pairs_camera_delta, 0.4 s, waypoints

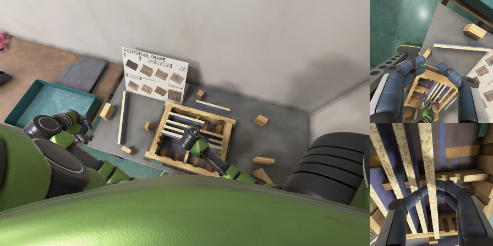R 39 96 928, -2 38 92, -29 88 -37, 10, tips 0 -13 145, 12 14 146, -12 14 146. L -419 39 697, 0 36 93, -3 -93 36, 24, tips 0 21 146, 12 -20 146, -12 -20 146. Base. Head 0 69. Camera 1778, 0 -36 -93

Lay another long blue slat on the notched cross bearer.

R: position x=+1 y=+7 z=+17 rotation rx=-0.2 ry=+0.0 rz=+0.0 grip=-10 thumb thumb_x=+0 thumb_y=+20 thumb_z=-9 index index_x=+0 index_y=-19 index_z=-9 middle middle_x=+0 middle_y=-18 middle_z=-9 | L: position x=+0 y=+0 z=+0 rotation rx=+0.0 ry=-0.1 rz=+0.0 thumb thumb_x=+0 thumb_y=+0 thumb_z=+0 index index_x=+0 index_y=+0 index_z=+0 middle middle_x=+0 middle_y=+0 middle_z=+0 | base forward=+0 left=+0 turn_left=+0.0
